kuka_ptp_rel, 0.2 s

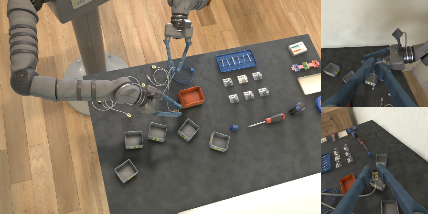R joints 91 33 -93 89 83 -34 -152, 723 4 1084, 59 63 -50, 73 -68 0, 13. L joints 68 31 -39 115 83 -93 -127, 619 49 1221, 69 -55 -47, -63 -78 0, 0. Camera 941 -390 2226, -22 28 -93, 60 80 10

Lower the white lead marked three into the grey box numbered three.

R: PTP_REL {A1 -3.69, A2 0.03, A3 -0.01, A4 4.50, A5 -9.79, A6 -2.05, A7 9.28}
R: GRIP(0.0)
